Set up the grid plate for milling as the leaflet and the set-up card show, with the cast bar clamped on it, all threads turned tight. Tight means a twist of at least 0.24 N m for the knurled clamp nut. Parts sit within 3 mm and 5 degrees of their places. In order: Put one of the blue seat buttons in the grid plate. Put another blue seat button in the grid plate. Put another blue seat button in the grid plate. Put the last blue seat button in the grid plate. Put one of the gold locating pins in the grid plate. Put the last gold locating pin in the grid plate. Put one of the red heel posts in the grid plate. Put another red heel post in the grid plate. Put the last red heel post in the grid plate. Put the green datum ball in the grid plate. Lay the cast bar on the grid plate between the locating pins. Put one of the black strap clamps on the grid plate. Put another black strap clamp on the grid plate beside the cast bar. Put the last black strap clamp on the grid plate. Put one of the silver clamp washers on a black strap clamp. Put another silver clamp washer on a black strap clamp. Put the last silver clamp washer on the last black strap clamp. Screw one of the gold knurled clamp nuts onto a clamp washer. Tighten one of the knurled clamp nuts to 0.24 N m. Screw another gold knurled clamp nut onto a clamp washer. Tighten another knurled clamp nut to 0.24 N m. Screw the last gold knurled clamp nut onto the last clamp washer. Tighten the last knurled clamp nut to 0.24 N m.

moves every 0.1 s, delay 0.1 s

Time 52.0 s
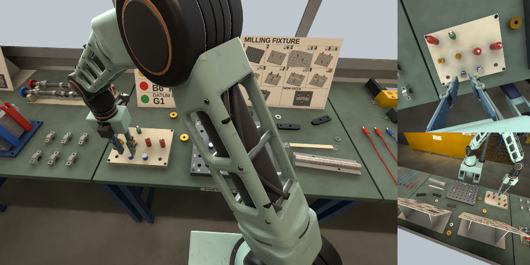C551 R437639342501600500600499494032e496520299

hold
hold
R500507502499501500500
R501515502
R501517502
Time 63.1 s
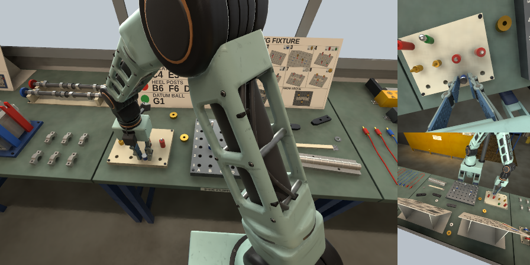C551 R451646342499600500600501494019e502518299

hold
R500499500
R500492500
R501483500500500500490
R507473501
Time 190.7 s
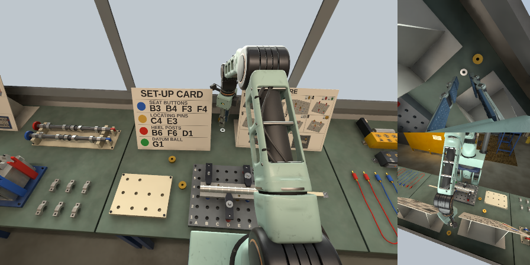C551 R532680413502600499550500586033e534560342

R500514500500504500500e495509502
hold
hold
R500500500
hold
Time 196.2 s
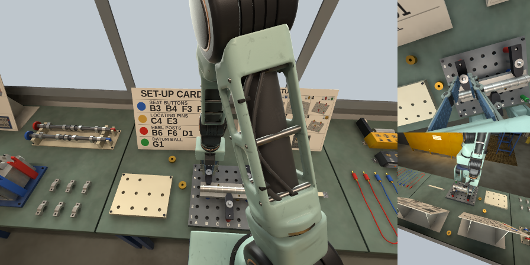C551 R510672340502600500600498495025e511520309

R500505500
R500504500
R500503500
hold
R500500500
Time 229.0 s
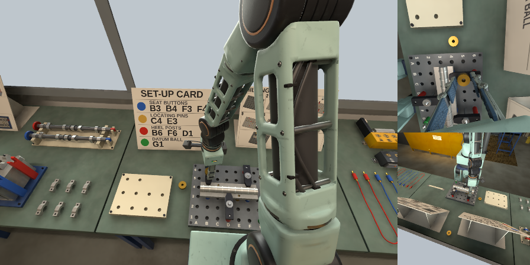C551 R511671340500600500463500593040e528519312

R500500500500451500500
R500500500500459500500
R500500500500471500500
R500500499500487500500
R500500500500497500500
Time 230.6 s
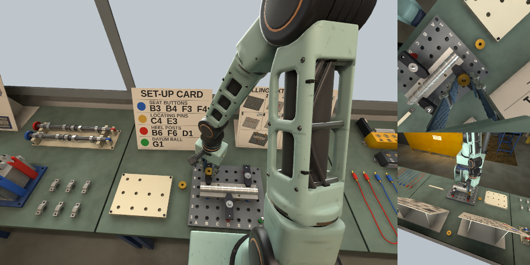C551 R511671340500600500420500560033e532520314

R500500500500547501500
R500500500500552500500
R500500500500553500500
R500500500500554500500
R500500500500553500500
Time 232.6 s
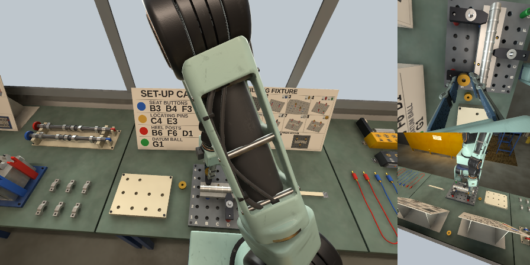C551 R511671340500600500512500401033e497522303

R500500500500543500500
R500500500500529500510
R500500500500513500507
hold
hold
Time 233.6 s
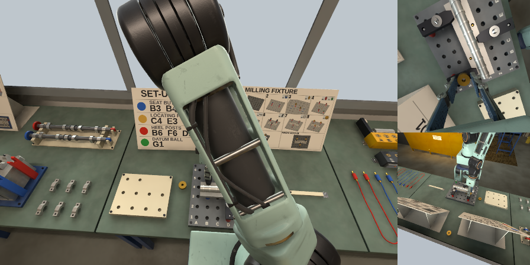C551 R511671340500600500496500400040e498522303

R500500500500446500500
R500500500500446500500
R500500500500447500500
R500500500500446500500
R500500500500447500500
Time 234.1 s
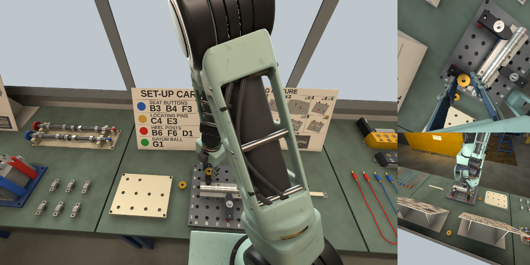C551 R511671340500600500583500444040e508520307

R500499501500446499500
R500500500500447499500e511499503
R499500500500447500500
R500500500500446500500
R501500500500446500500
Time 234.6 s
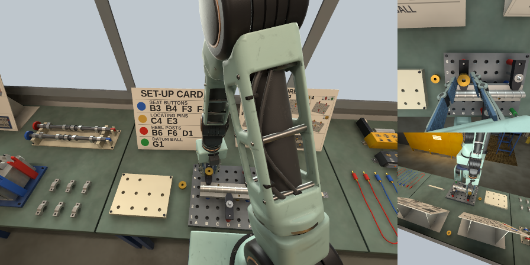C551 R511671340500600500591500541040e516519309

R500500500500446500500
R500500500500446499500
R500500500500446499500
R500500499500447500500
R500500500500447500500
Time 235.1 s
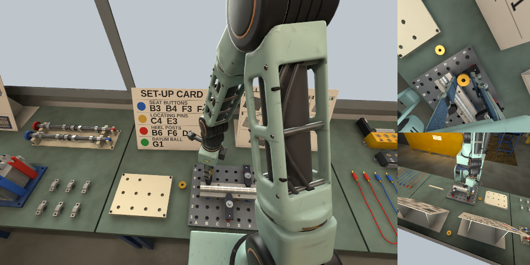C551 R511671340500600500513500599040e525519312

R500500500500447500500
R499500500500447500500e512502504
R500500500500450499500
R500500500500457499500
R500500500500470500500
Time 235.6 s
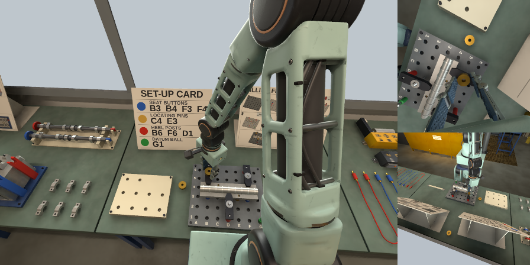C551 R511671340500600500426500567040e531520314

hold
R500500500500497500500
R500500500
hold
R500500500500501500480
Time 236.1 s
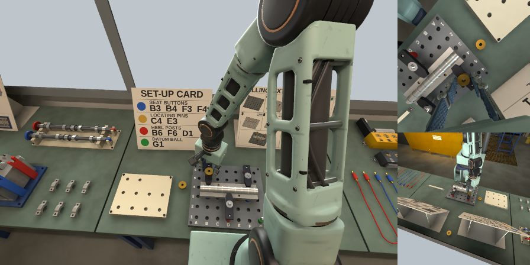C551 R511671340500600500414500552040e533520314

R500500500
hold
hold
hold
hold
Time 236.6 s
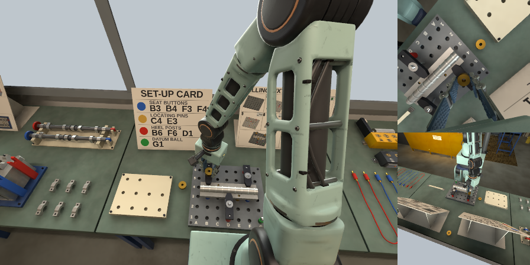C551 R511671340500600500415500552032e533520314

R500500500500508500500
R500500500500521501500
R500500500500535501500
R500500500500545500500
R500500500500549500500
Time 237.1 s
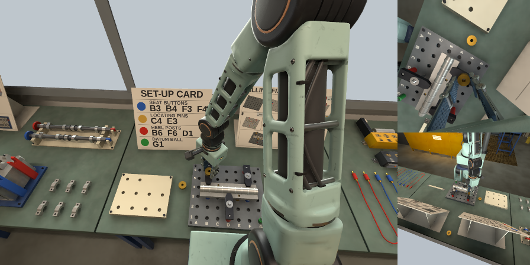C551 R511671340500600500448500585032e529519313

R500500500500552500500
R500500500500552500500
R500500500500552500500
R500500500500551500500
R500500500500552500500
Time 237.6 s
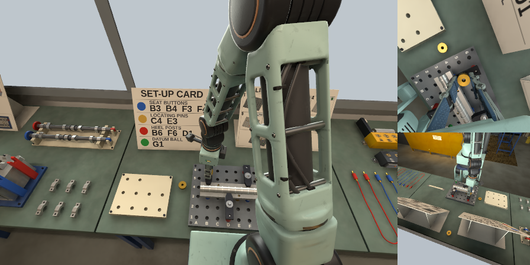C551 R511671340500600500541500591032e521519311

R500500500500552500500
R500500500501552500500
R500500500501551501500
R500500501500552501500
R500500501500547500500
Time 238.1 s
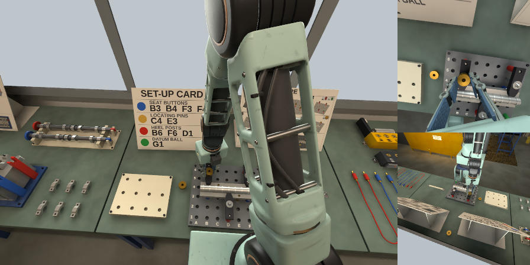C551 R511671340500600500599500517032e514519309

R500500501500541500500
R500500501500533500500
R500500501500527500500
R500500501500521500500
R500500501500514500500
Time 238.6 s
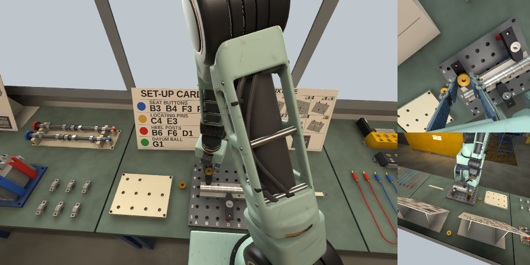C551 R511671340500600500591500459032e508520307

R500500501500509500500
R500500501500508500500
R500500501501508500500
R500500501501508500500
R500500501500507501500
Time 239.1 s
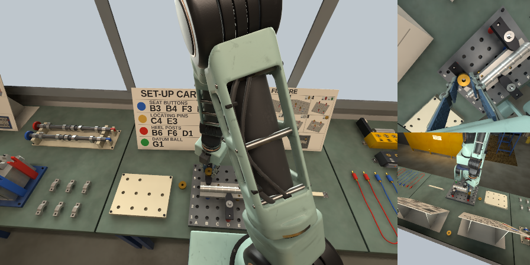C551 R511671340500600500583500445032e507520307

R500500501500507501500
R500500500500499500500
hold
hold
hold
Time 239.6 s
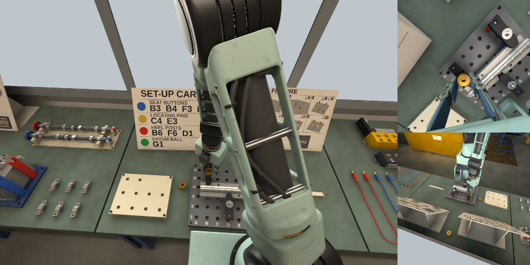C551 R511671340500600500582500443032e507520307

hold
R500500500500505500500
R500500500500511500500
R500500500500512500500
R500500500500510500500
R500500500500507500500
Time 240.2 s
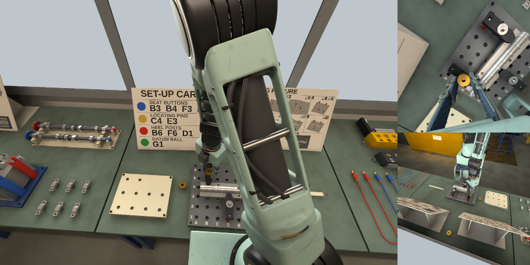C551 R510671340500600500574500432032e506520306

hold
hold
R500500500500501500510
R500500500500501500508
hold
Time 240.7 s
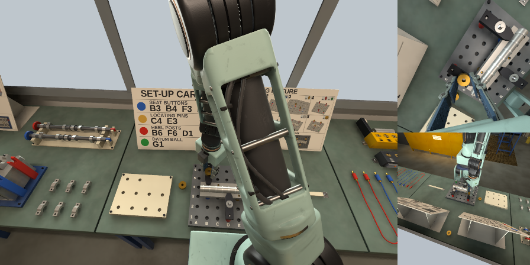C551 R511671340500600500572500430041e506520306

hold
R500499500
R500492500
R500483500
R500469500501497500500
R500458501500493499500
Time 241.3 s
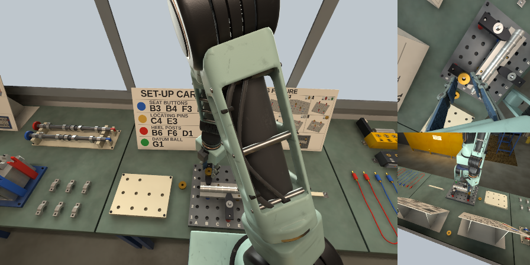C551 R511666340500600500572500431040e506516299

R501451504500490499500
R502447507500489500500
R503446510500490500500
R504447514500490499500
R504449520500489499500
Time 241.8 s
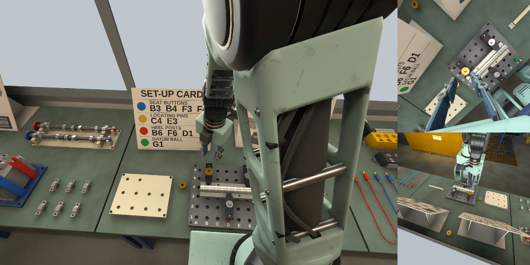C551 R511639343500600501583501444040e517505281

R506452525500489499500
R508456531500489499500
R509461536500490499500
R510467542500490499500
R511474547500489499500
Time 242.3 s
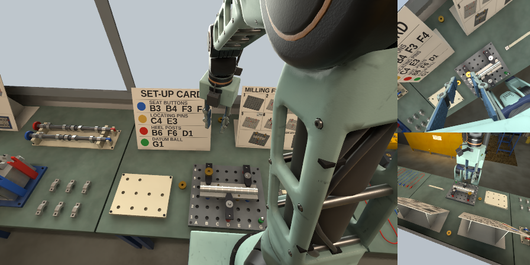C551 R515615359500600502592500462040e520504281

R512483550500489499500e484516535
R513489553501489499500
R513496555501489499500
R513501553501490500500
R513508552501490500500
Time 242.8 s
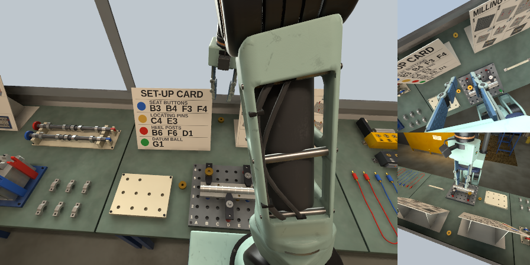C551 R521608386501600501598499481040e515515303

R513515551501489500500
R511523548501489500500
R511530545502490499500
R509537539502490499500
R507542533502490500500
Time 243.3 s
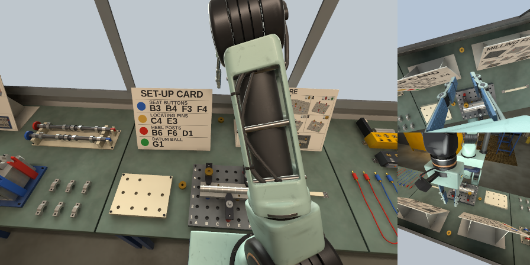C551 R527619411502600502600498500040e518534326

R507547528502489500500
R506549524502489500500
R504552519502490499500
R503554515501490499500e501534517
R502554512501489499500e501533515
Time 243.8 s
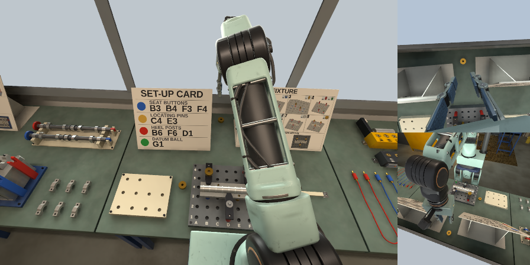C551 R530645424502600503598498520040e522554339

R503555510501489500500e504534513
R502555507502490500500
R501553505502490500500
R500545503501491499500
R501538502501493499500
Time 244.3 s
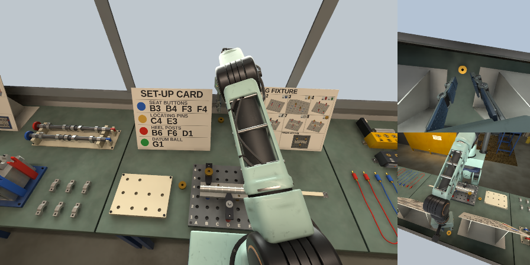C551 R532673428502600504592497539040e524572345

R500527501501496500500
R500517500501498500500
R500508501
R499503500500499500500
hold
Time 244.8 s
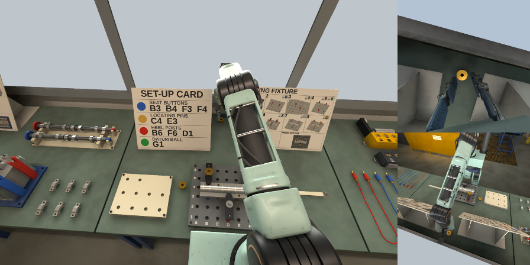C551 R532684429502600505590496544040e525577346

hold
R498507501
R496514502
R497517502
R499514501500499500500
